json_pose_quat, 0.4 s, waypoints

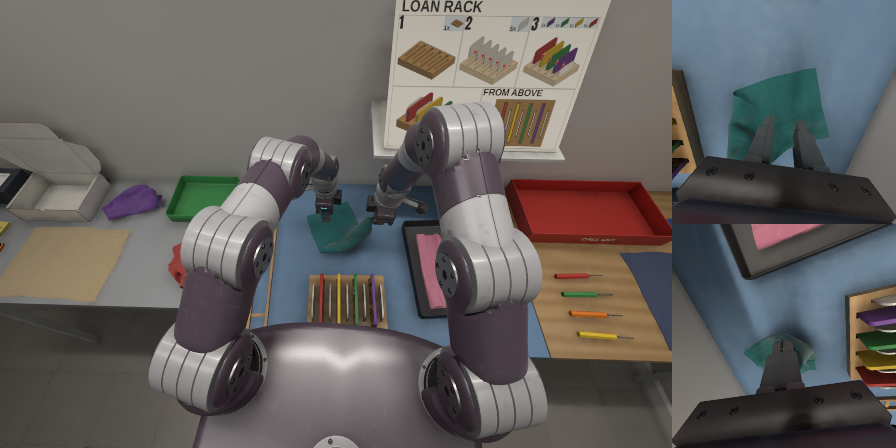R 495 -78 961, 17 6 -98, -99 0 -17, 2. L 545 77 900, 5 -1 -100, 100 -2 5, 29. Base. Head 5 57. Camera 14 6 1676, 54 4 -84, 8 -100 0
{"right": {"position": [0.495, -0.078, 0.961], "rotation": [0.081, -0.705, 0.703, -0.040], "gripper": 0.002}, "left": {"position": [0.545, 0.077, 0.900], "rotation": [0.020, 0.712, 0.701, 0.016], "gripper": 0.029}, "base": [0.000, 0.000, 0.000], "head": [0.080, 0.998]}

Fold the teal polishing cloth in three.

{"right": {"position": [0.491, -0.072, 0.980], "rotation": [0.078, -0.705, 0.703, -0.046], "gripper": 0.000}, "left": {"position": [0.554, 0.076, 0.896], "rotation": [0.030, 0.721, 0.692, 0.022]}, "base": [0.000, 0.000, 0.001], "head": [0.081, 0.998]}
